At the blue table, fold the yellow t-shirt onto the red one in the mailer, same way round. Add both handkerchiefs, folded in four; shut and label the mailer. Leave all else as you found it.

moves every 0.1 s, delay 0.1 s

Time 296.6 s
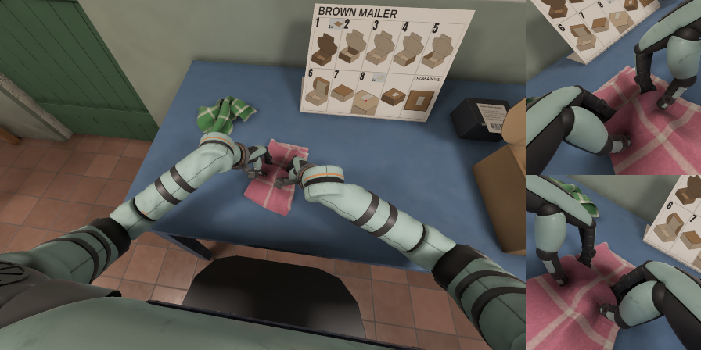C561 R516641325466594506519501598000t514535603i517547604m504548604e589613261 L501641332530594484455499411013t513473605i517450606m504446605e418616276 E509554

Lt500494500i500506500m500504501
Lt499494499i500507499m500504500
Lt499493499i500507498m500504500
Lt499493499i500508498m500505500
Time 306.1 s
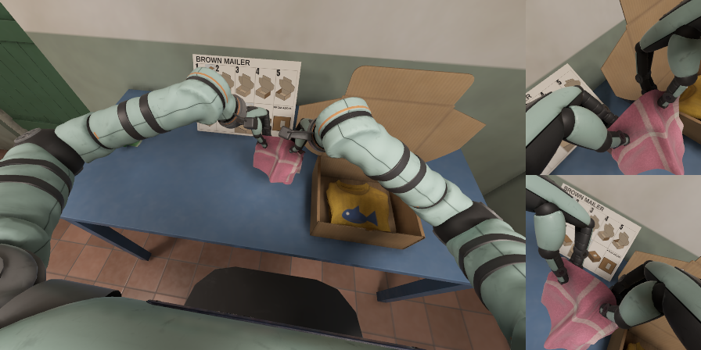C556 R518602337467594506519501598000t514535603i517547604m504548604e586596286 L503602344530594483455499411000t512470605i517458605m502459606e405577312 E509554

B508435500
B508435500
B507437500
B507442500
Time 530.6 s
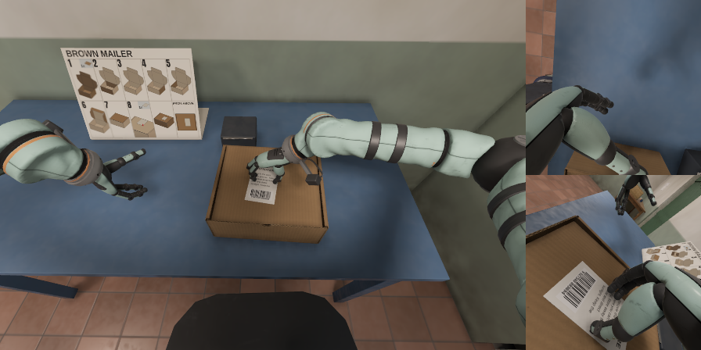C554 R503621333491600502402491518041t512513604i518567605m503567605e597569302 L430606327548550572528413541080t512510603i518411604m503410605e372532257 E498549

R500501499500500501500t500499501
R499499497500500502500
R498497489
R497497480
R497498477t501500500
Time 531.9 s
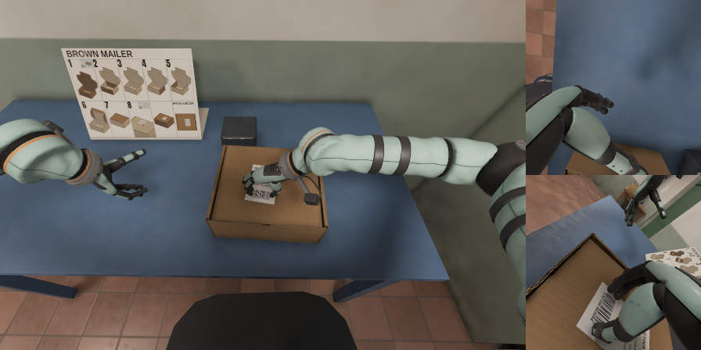C554 R500622322490599502402490518042t510512604i518567605m503567605e598570301 L430606327548550572528413541080t512510603i518411604m503410605e372533258 E498549

Rt505500501
Rt506500501
Rt506500501
R501505499t507500501
R503497499500502502500
R506487499501503503500t507500501
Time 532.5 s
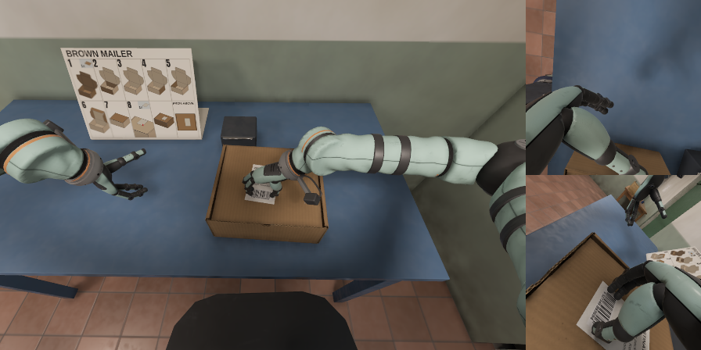C554 R501621322491600502402490518041t512513604i518567605m503567605e598570301 L430606327548550572528413541080t512510603i518411604m503410605e372532257 E498549

R513475499502505504500t502499500
R518472500502506504500t497500500
R513482499501504503500
R505493499t497500500
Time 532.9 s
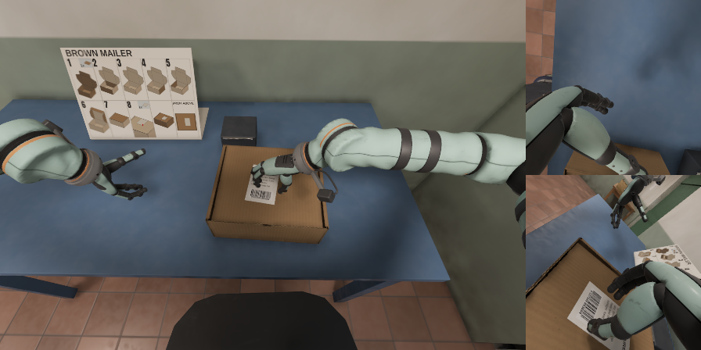C554 R506612322486599505404485525042t515512605i518567605m503567605e605566297 L430605327548550572528413541080t512510603i518411604m503410605e372532257 E498549

hold
hold
hold
hold
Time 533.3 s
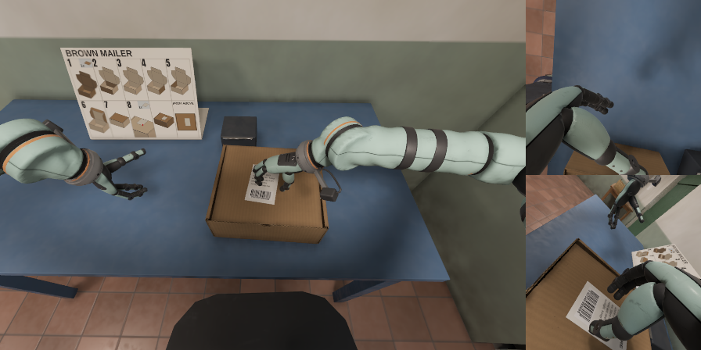C554 R506612322485599505405485526042t513512605i518567605m503567605e606565297 L430606327548550572528413541080t512510603i518411604m503410605e372532257 E498549

R517492502501503502500t499494500i500506501m500505500
R534485505502507503500t499488500i500511501m500511500
R541486506502509504500t500484500i500515500m500516500
R541488507502509505500t500482499i500514500m500518500
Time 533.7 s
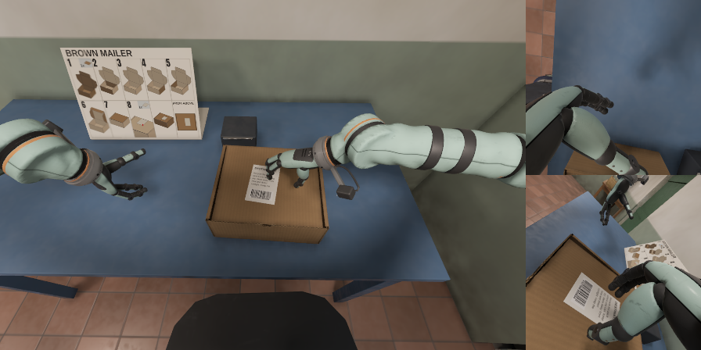C554 R516608324483598508407481532056t512505605i518575606m503574606e612562292 L430605327548550572528413541080t512510603i518411604m503410605e372532257 E498549

R541489507503509505500i500510499
R540490507503509504500i500507498
R539490508502509504500i500504499
R539489508502509504500
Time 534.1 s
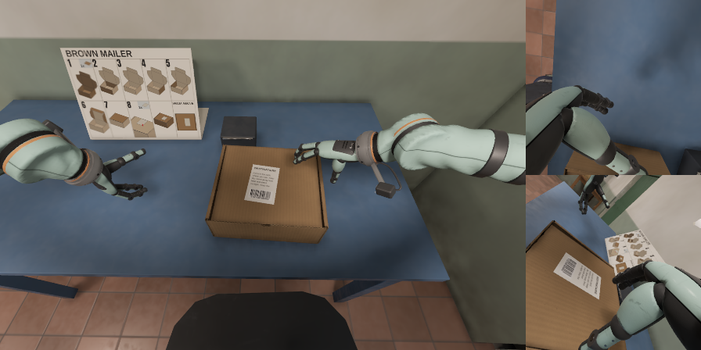C554 R534604328477596515414473544080t513490603i518587605m503589606e625556277 L430605327548550572528413541080t512510603i518411604m503410605e372532257 E498549

R540490507502509504500
R540490507502509505500
R540489508503509505500
R539489508503508504500
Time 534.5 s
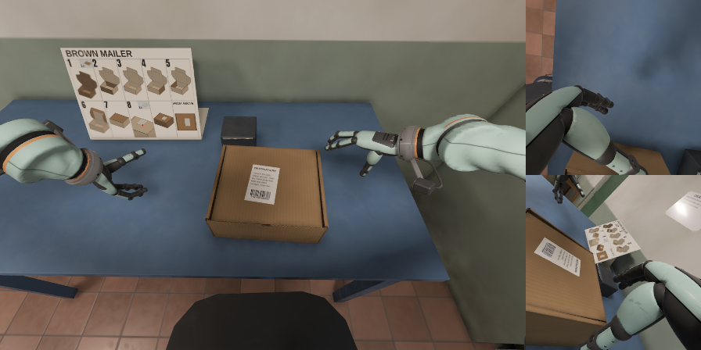C554 R551599332472594521423465554080t513490603i518590604m503589606e631547263 L430605327548550572528413541080t512510603i518411604m503410605e372532257 E498549

R537490507502508504500
R534491506502508504500
R526493504502506503500
R517495502501504502500
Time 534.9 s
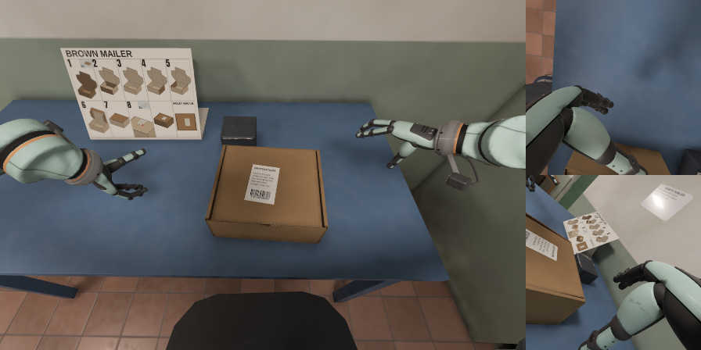C554 R567595336470591528433459562080t513490603i518590604m503589606e633543253 L430605327548550572528413541080t512510603i518411604m503410605e372532257 E498549

R509497501
hold
hold
R500498499
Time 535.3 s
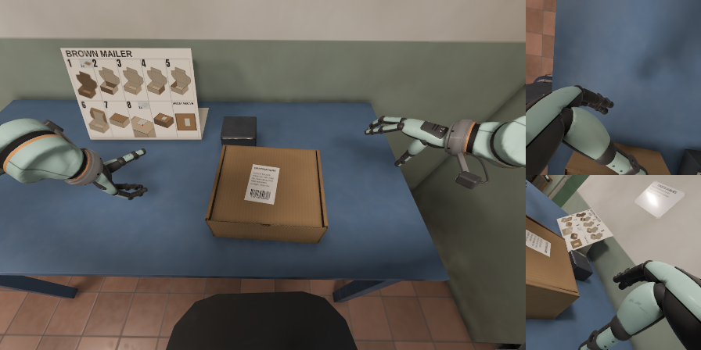C554 R570595337469591529435458563080t513490603i518590604m503589606e634542250 L430605327548550572528413541080t512510603i518411604m503410605e372532257 E498549

hold
hold
hold
hold
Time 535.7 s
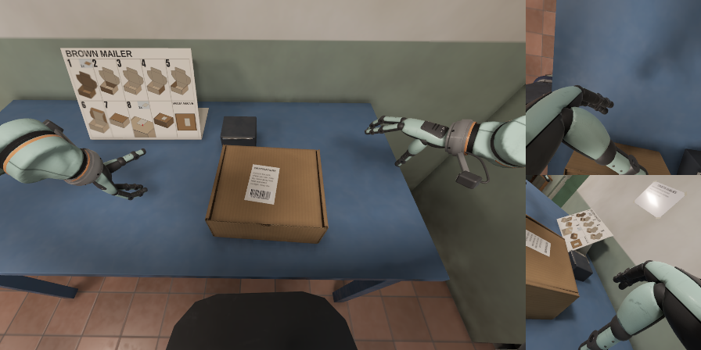C554 R570595337469591529435458563080t513490603i518590604m503589606e634542250 L430605327548550572528413541080t512510603i518411604m503410605e372532257 E498549

hold
hold
hold
hold
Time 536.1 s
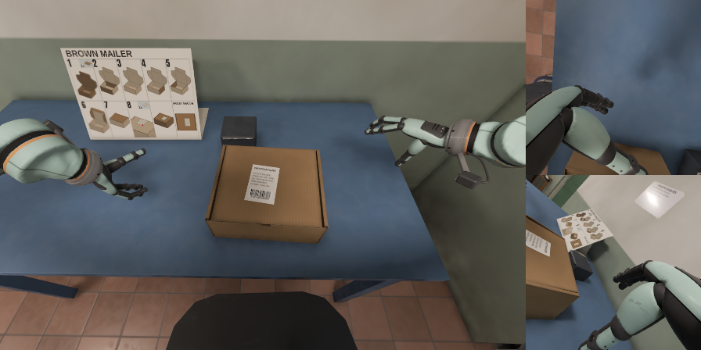C554 R570595337469591529435458563080t513490603i518590604m503589606e634542250 L430605327548550572528413541080t512510603i518411604m503410605e372532257 E498549

done
